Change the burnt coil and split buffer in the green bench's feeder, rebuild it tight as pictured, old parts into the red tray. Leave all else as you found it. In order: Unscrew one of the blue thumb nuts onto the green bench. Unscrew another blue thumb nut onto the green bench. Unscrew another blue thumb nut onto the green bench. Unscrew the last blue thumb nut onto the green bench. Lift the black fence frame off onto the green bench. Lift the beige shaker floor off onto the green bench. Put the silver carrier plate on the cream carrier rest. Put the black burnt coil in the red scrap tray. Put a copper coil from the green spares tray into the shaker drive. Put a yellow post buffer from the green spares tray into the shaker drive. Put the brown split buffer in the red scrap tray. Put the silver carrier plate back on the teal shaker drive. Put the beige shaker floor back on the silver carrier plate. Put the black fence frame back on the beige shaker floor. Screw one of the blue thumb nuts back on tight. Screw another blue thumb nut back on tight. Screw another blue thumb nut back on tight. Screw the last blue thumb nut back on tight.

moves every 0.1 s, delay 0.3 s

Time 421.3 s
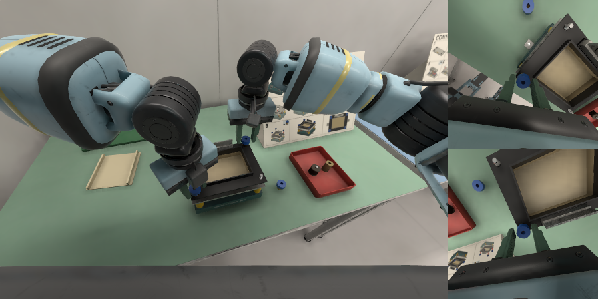C548 R518582333500600500406500466031e588537299 L486583292501600500561500579031e409512292 E500549

hold
hold
hold
hold
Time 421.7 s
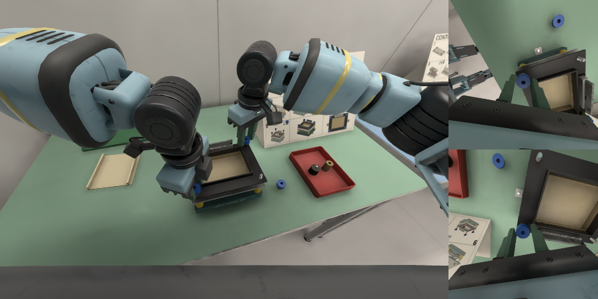C548 R518583333500600500423500436031e588537299 L486583292500600500530500595031e410510292 E500549

R500500500500523500483 L500500500500523500483
R500500500500546500500 L500501500500546500500e498508502
R500501500500555500500e500498500 L500501500500554501500
R500501500500555500500 L500501501500555501500
R500501500499555501500 L500501501500556501500
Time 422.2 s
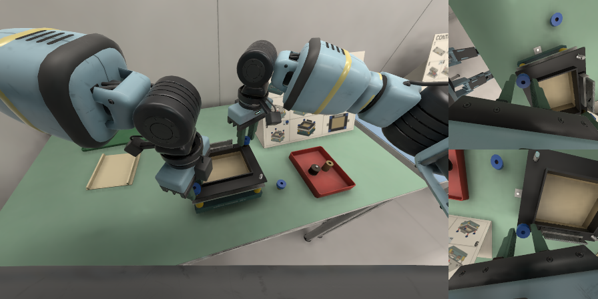C548 R518582333500600501411500455028e588537299 L486583292500600500551500586027e409512292 E500549

R500501500499555501500e501498500 L500501501500556501500
R500501500500556501500 L500501501500555501500e499508502
R500501500500556501500 L500501501500555501500
R500501500500555501500 L501501501501556501500
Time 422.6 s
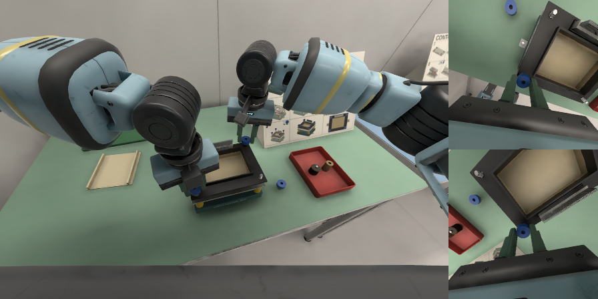C548 R518582333500600500406500534027e588536299 L486582292501600500598499522027e409517294 E500549

R500501500500555501500 L501501501501556501500
R500501500500556501500e501498500 L501501501501555501500e501507501
R500501500500556501500 L501501501501555501500
R500501500500556501500 L501501501501556501500
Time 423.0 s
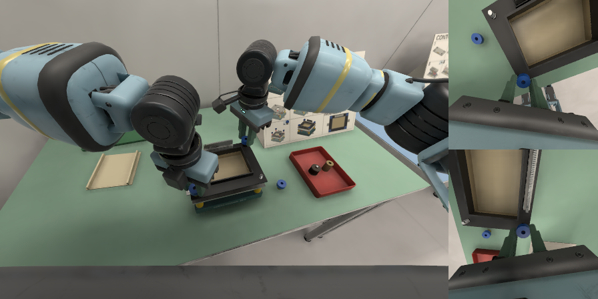C548 R518582333500600500461500592027e588536299 L485582292501600500582499443027e408521294 E500549

R500501500500555501500e501498500 L501501500501556501500e502507501
R500501500500555501500 L501501500501556501500
R500501500500556501500 L502501500501556501500
R500501499500556501500e500498500 L502501500501555501500e501505502
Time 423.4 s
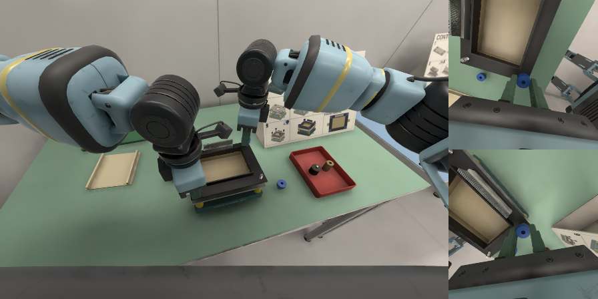C548 R518582333500600500542500591027e588534299 L485582292501600500515499401027e408524295 E500549

R500500499500555501500 L502501500500555500500
R500500499499555501500 L501501499500556500500
R500500499499556501500e500498500 L501501499500556500500e500505500
R500500499500556501500 L501501499500556501500
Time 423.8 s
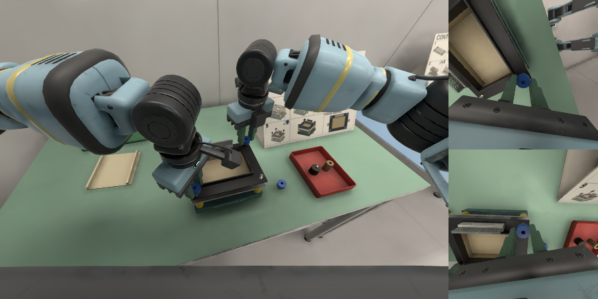C548 R518582333500600501595499531027e588533299 L485582292500600500438500422027e408526296 E500549

R500500499500554501500 L501501499500555501500
R500500499500545501500 L501501499500546501500
R500500500500535501500e500497500 L501501500500535500500
R501500501500526500500 L501501500500525500500
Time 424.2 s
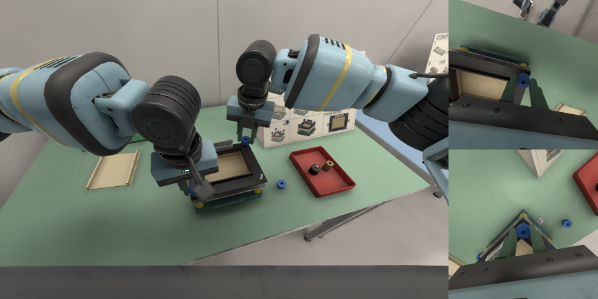C548 R518583333501600501588500452027e588533299 L486583292500600500400500492027e408529296 E500549

R501500501500519500500 L501501500500519500500
R501500500500513500500 L501501500500514500500
R501500500500509500500 L501501500500510500500
R501500500500507500500 L500501500500508500500
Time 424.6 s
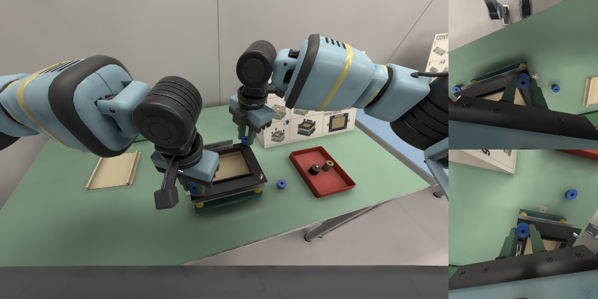C548 R518583333500600500556500417025e588532299 L486583292500600500407500538025e409531297 E500549

R501500500500505500500 L500501500500506500500
L500501500500504500500
hold
hold
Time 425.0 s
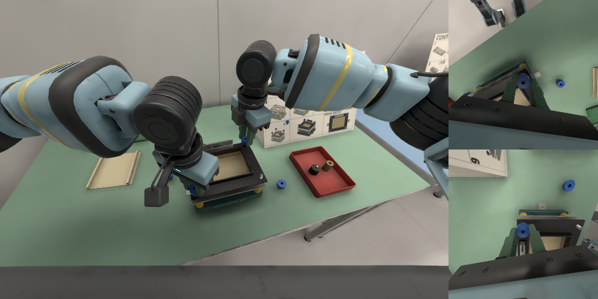C548 R518583333500600500546500411025e588532299 L486583292501600500413500549025e408532297 E500549

R501500500500513500500
R501500500500524500500
R501500500500524500500
R501500500500518500500e502497499
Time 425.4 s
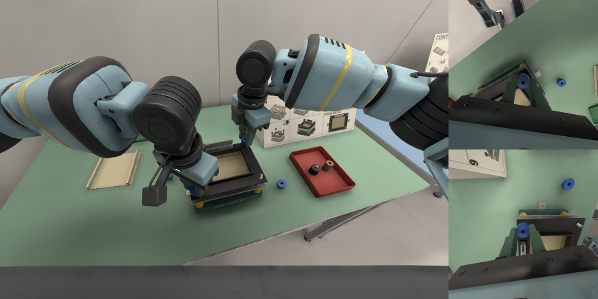C548 R518583333500600500543500410025e588532299 L486583292501600500413501550025e408532297 E500549

R501500500500511500500 Le501497500
R501500500500507500500
hold
hold
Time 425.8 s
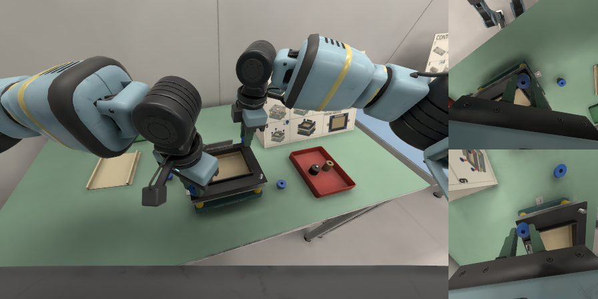C548 R518582333500600500515500401025e588532299 L486582292501600500414501550025e408531296 E500549

R501500500500502500515 L500501500500501500515
R501500500500501500513 L500501500500501500513
R501500500500501500500
hold
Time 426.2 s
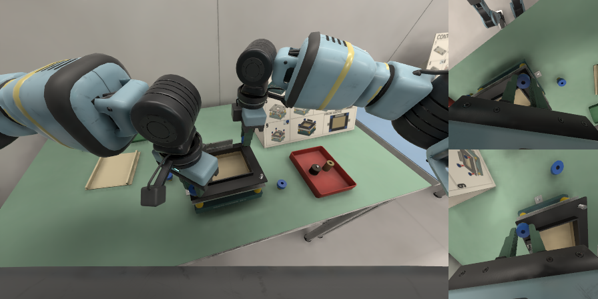C548 R518582332500600500512500401025e588531299 L486582292501600500414501550025e408530296 E500549

hold
hold
R499499500 L500498500
R499490500 L500490499
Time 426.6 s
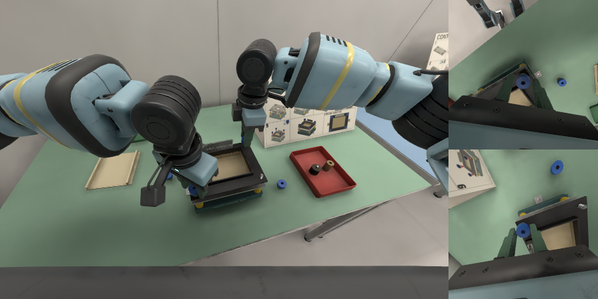C548 R518582332500600500511500401038e588531299 L485582292501600500414501551038e408530296 E500549

R501481499500498500500 L500481500500498500500
R505481495500488500500 L495480504500488500500
R509486492500475500500e512494495 L490486509500475500500
R511492490500461500500e513496495 L485495513500461500500
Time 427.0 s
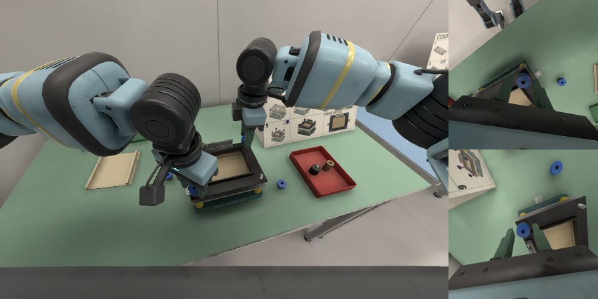C548 R518579332500600500511500401038e588529298 L485579292501600500414501551038e408528296 E500549

R512498490500451500500e515502495 L483501515500452500500
R513503489500446499500e514506496 L481507516500448499500
R514504489500444499500e515505495 L481509517500447499500
R514504488500444500500 L480511518500446500500
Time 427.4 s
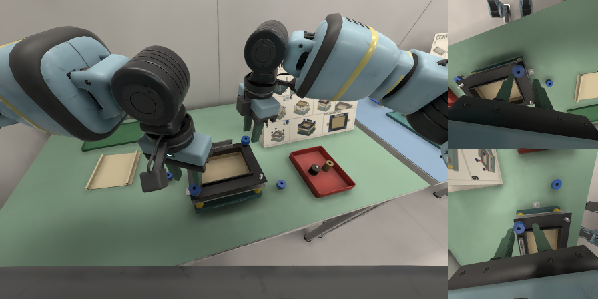C548 R522575329500600501552501415038e593529297 L481576297500600500400500510038e403526293 E500549

R514505488500445500500 L480513518500446500500e486503492
R515508487500445499500 L480516517500447500500e486505492
R516509487500444499500 L480517517500447499500e488504492
R516511487500444499500 L481519517500446499500
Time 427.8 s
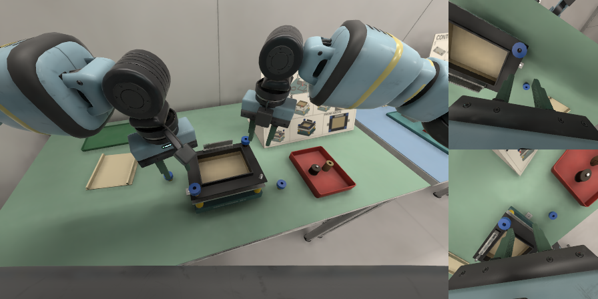C548 R528576324499600500598501480038e601532294 L473579304500600500423500436038e396527289 E500549

R515513487500445499500 L481520517500446500500
R515515487500445499500e516508491 L483521515500447500500
R515516487500445500500 L485520513500451500500
R515518487500444500500 L489521509500469500500
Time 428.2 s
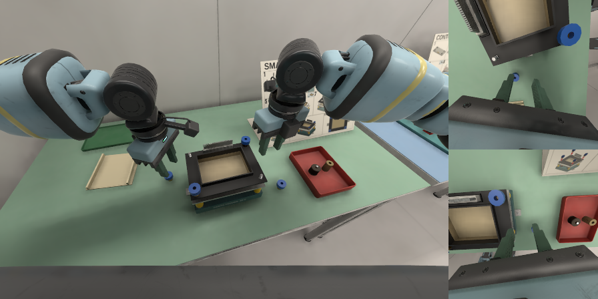C548 R535580318500600501581500559038e608536291 L464587311501600500493500400038e390530286 E500549

R515519487500444499500 L493520506501488500500
R514519489500445499500e514508490 L497514503e499503499
R512519491500448499500e511507491 L499506501
R509521493500466500500e509509492
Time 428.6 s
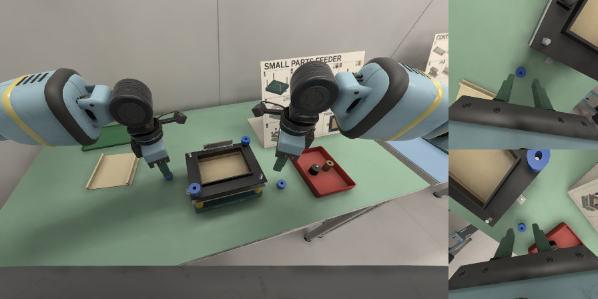C548 R541588313499600500512500599038e615541286 L459596316500600500548500412038e388535285 E500549

R505522494500486500500
R503514498
R501506500
R500501500500500500500
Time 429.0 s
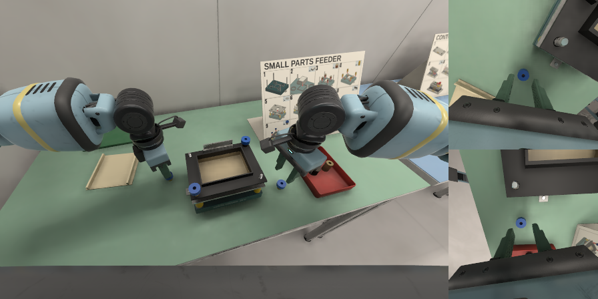C548 R546597309500600500453500588038e619545283 L458599317500600501549500413038e388535285 E500549

hold
hold
R500508500 L500509500499500500500
R501517499 L500517500
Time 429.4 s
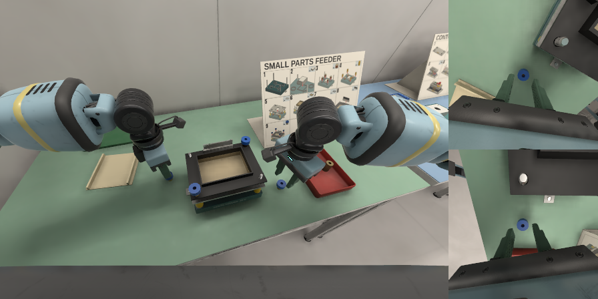C548 R546599309500600500452500588038e619545282 L458599317500600501548500413038e388535285 E500549

R501520499499500499500 L500519500
R500515500 L501515500
R499508500 L500509500
R500503500 L500503500
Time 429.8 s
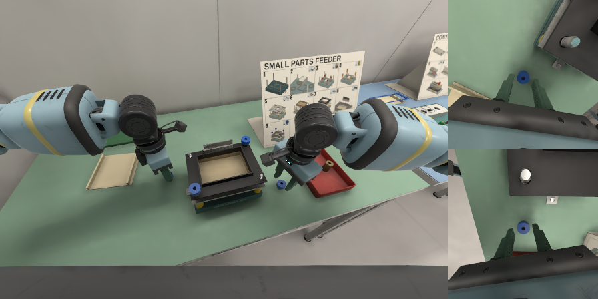C548 R546605308500600500452500588038e619548282 L458604317500600500548500413038e388537286 E500549

L500500500
R501500500500500500462 L500500500500500500462
R500500500 L500500500
hold
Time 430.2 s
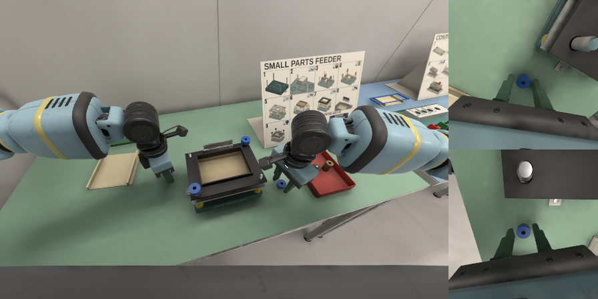C548 R546607308500600500452501588038e619549282 L458607317500600500548500413038e389539286 E500549

hold
hold
hold
R500495500500490500500 L500495500500487500500
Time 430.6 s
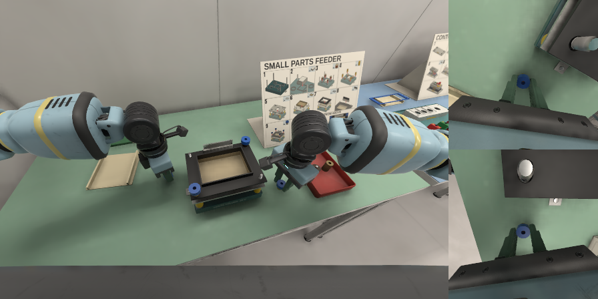C548 R546607308500600500452501588027e619549282 L458607317500600500548500413025e389539286 E500549

R499488500500478500500 L500489500500472500500
R496476499500465500500 L502481501500459499500e501490500
R491466497500456500500 L505475501500451499500e504486502
R484456496500455500500 L512465503500450500500e508482505
R479452494500460500500 L517458504500452500500e514479508
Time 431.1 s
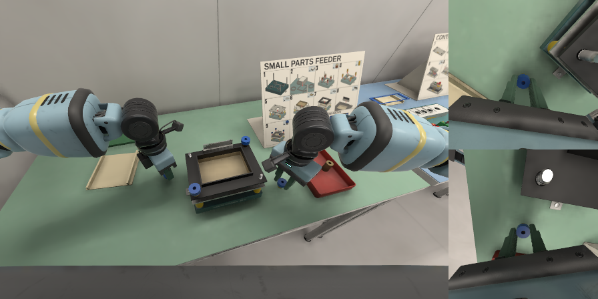C548 R546602308500600500428501569027e619547283 L459602317500600500577499436025e388537286 E500549

R477452494500465500500 L521453506500455500500e518475509
R476459493499467500500 L521456506500456499500e519476508
R473471492499460500500 L522465506500457499500e521478508
R472486492500452500500 L522476506500457500500e521482508
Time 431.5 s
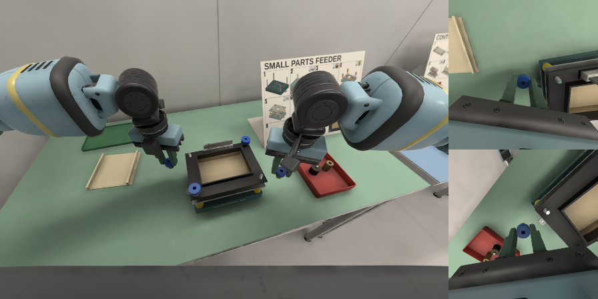C548 R538582306500600500401500516027e612537288 L465585318500600500600500501025e394528288 E500549

R480502495500449500500 L521488506500452500500e520486508
R491511498500454500500 L519497505500447499500e518491507
R498510499500472501500 L513506504500447499500e511495504
R500505500500490501500 L506511502500453500500
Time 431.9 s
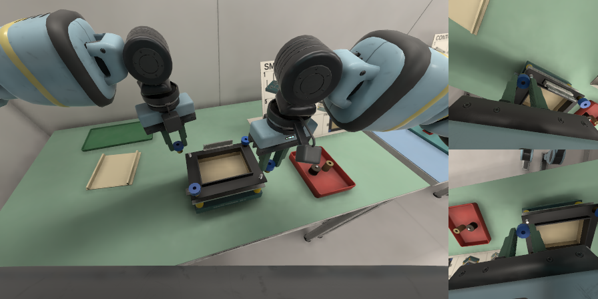C548 R527575303501600500413501451027e603534293 L474574321500600499577500563025e403520292 E500549

R500501500500498500500 L502509500500472500500
L500504500500490499500
hold
R500500500
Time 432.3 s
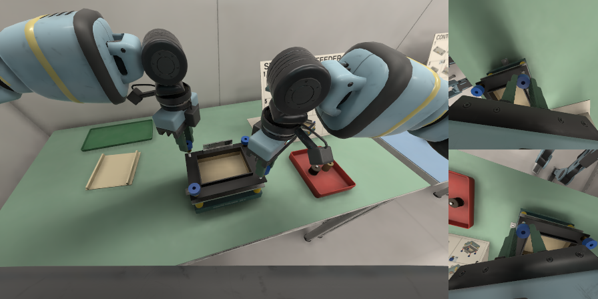C548 R527577303500600500428500431027e602536293 L478577322500600499525501597025e406519293 E500549

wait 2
R499501500 L500501499
R499503501 L500503499
R499505501 L500505499
R499506501 L500506500
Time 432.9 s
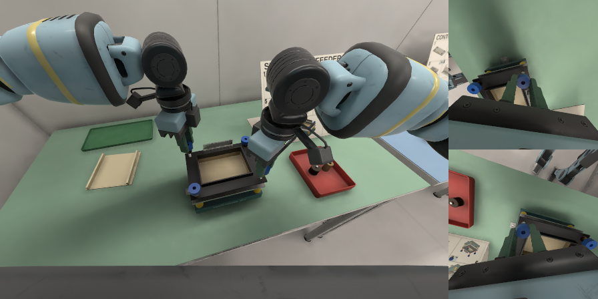C548 R526578303500600500428500431027e602536294 L478577322501600499523501597025e406519293 E500549

R500505500 L500505500
hold
hold
hold
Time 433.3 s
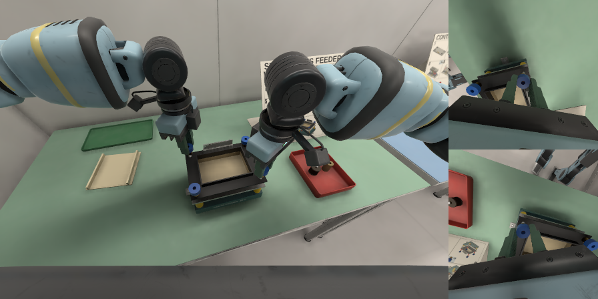C548 R526580303500600500428500431027e602537294 L478580322501600499523501597025e406520293 E500549

R500503500 L500504500
R500506500500503500500 L500507500500503501500
R500505500500519500500 L500505500501518501500
R500502501500536500500e502495499 L500501500501536501500e500502502
R500502501500548500500 L500501500501549501500
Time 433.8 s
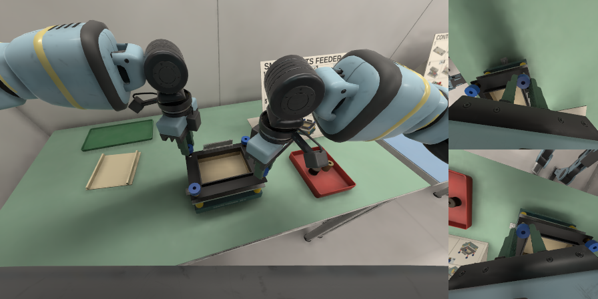C548 R526581303500600500428500431027e602538294 L478581322501600499524501597025e406521294 E500549

R500502501500555500500 L500501500500555501500
R500502501500557500500 L500501499499557501500e500504501
R500501501500557500500 L500501499499557501500
R500501501500557500500e502494499 L500501499499557502500
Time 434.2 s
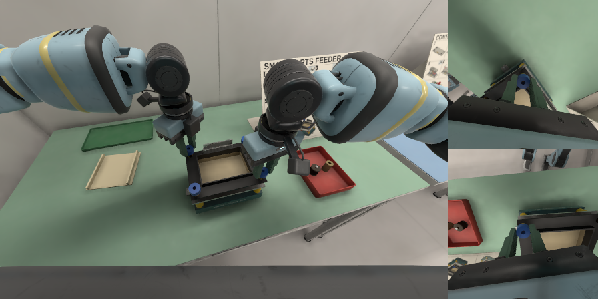C548 R526581303500600500402500480027e602537294 L478581322500600501572500570025e406523294 E500549

R499501501501557500500 L500501499499557502500
R499501501501558500500 L500501499499557502500
R499501501500558501500 L500501499499557501500e500505501
R499501501500557501500 L500501499499557501500
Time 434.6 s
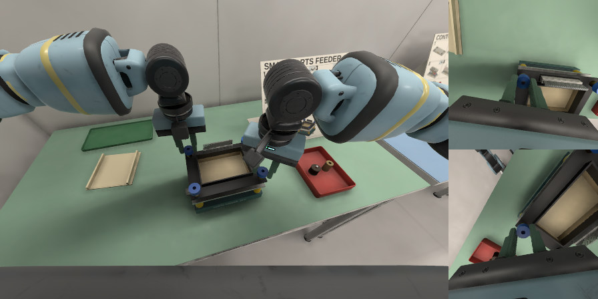C548 R526581303500600499419501559027e603535293 L478582322500600501600500494025e406525294 E500549

R499501501500557501500e501495499 L499501499500557502500e501503501
R499501501501557500500 L499501499500557502500
R499501501501557500500 L499501500500557502500
R499501501500557501500e501495499 L499501500500557502500e501503501
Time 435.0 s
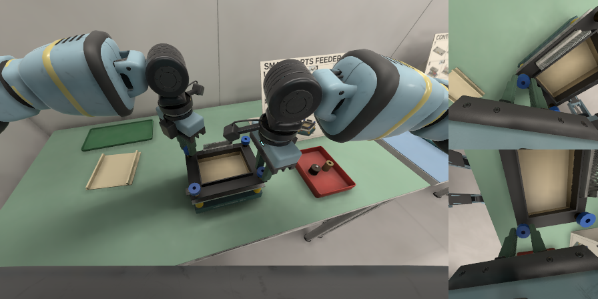C548 R526581303500600499491501600027e603533293 L478581322500600500562500421025e405527295 E500549

R499501501500558501500 L499501500500557502500
R499501501500557500500 L499501500500557501500
R499501501500557500500 L499501500499557501500e502503501
R499501501501557501500 L499501500499557502500
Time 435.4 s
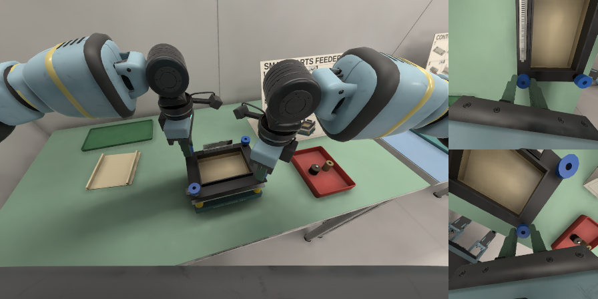C548 R526581303500600500568500573027e603531293 L478581322500600501482501402025e405529295 E500549

R499501501501557501500e502493498 L499501500500557501500
R499501501500557501500 L499501500500557501500
R499501501500558501500 L499501500499557502500e501502501
R499501501500557501500 L500501500499556502500
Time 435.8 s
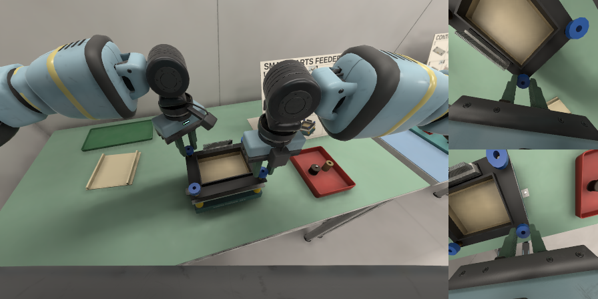C548 R526582303500600500600500498027e603529293 L478582322500600501415500448025e405531295 E500549

R499501501500556501500e499493499 L500501500500556501500
R499501501500552501500 L500501500500552501500
R499501501500542501515 L500501500500541501514e500501500
R499500501501508500508 L500500500500508501509
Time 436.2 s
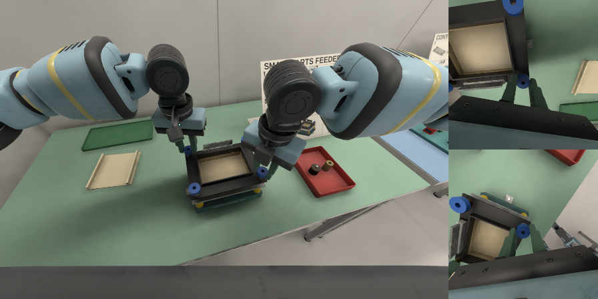C548 R526581303501600500565499424027e603527292 L478581322500600500404500528025e405532295 E500549

R499499501501472500500 L500499500500472501500
R500499500500450500500 L500499501500450500500e501495500
R500500500500443500500 L500499500501442499500
R500500500500441500500e502504500 L500500500501441499500
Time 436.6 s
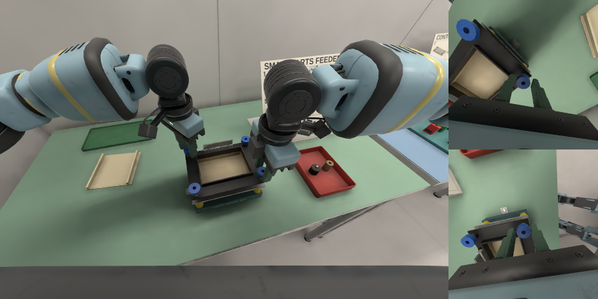C548 R526582303501600500536500407035e603526292 L478582322500600500419500559034e406533296 E500549

R500500500500440500500 L500500500501440499500
R500500500500440500500 L500500500500440499500e499495499
R500501500500440499500 L500501500500440499500
R500500500500440499500 L500500501500440499500e499495499
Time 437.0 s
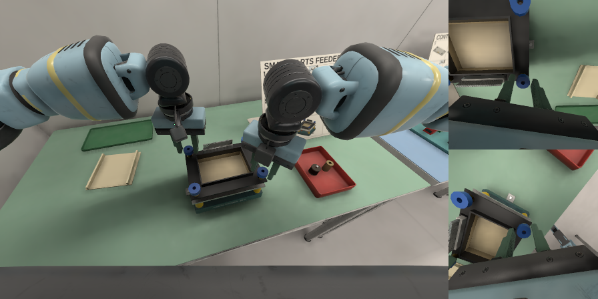C548 R526581303500600500594500465035e603529292 L478582322500600501402500479034e406531295 E500549

R500500500500440500500 L500499500501440499500
R500500500500440500500e501503500 L500499500501440500500
R500500500500440500500 L500500500500440499500
R500500500500440500500 L500500500500440499500e500494499
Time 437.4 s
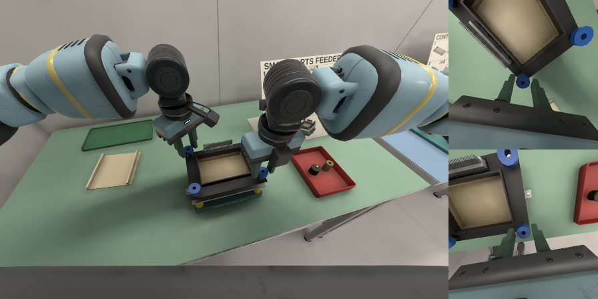C548 R526581303500600500586500551035e603532293 L478581322500600500455500411034e405529295 E500549

R500501500500440499500 L500501500500440499500
R500500500501440499500 L500500500500441499500e501492499
R500500500501440500500 L500500500501441499500
R500500500500440500500e501502500 L500499500501440499500
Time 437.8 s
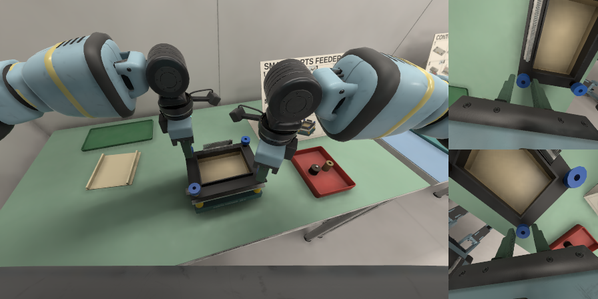C548 R526581303500600500515500599035e603534293 L478581322499600500541501409034e406527295 E500549

R501501500500440499500 L500500500500440499500
R500500500500441500500 L500500500500440499500e500495499
R500500500500441500500 L500500500501440499500
R500500500500440500500 L500500500501440499500e501494499
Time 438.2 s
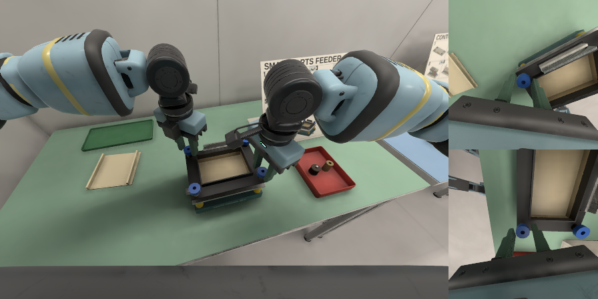C548 R526581303500600500432500573035e603535293 L478581322499600501597501475034e406525294 E500549

R500500500500440500500 L500500500500440499500
R500500500500440500500e500501500 L500500500500440499500e501492499
R500500500500441500497 L500501500500441499497
R500500500501445500507 L500500500501445499507
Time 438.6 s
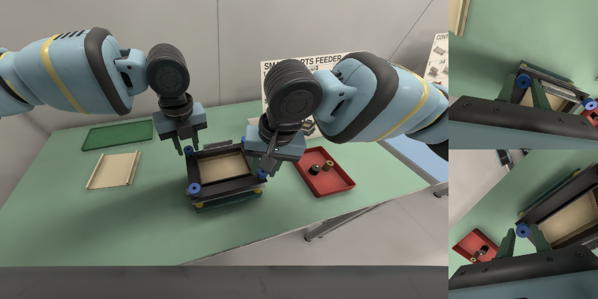C548 R526581303500600500400500494035e602538294 L478581322499600501581500559034e406523294 E500549

R500500500500453500500 L500500500501453499500e502493499
R500500500500471500500 L500500500500472500500
L500499500500490500500
L500500500
